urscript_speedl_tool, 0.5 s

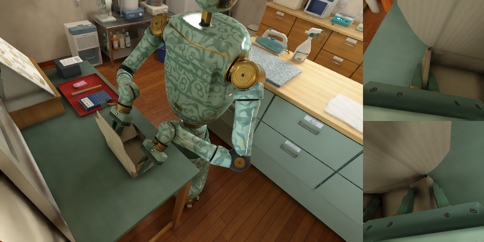R -216 721 587, -28 83 -48, -65 21 73, 41. L -82 753 441, -53 70 -48, -66 1 75, 9. Base. Camera 785, 9 71 70, 99 -12 0

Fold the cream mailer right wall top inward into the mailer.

speedl(in_tool([-0.027, 0.003, 0.033, -0.27, 0.43, -0.23]), a=5) # right
rq_move(161) # right
speedl(in_tool([0.000, 0.000, 0.000, 0.00, 0.00, 0.00]), a=5) # left
rq_move(255) # left
set_base([0.000, 0.000, 0.000])
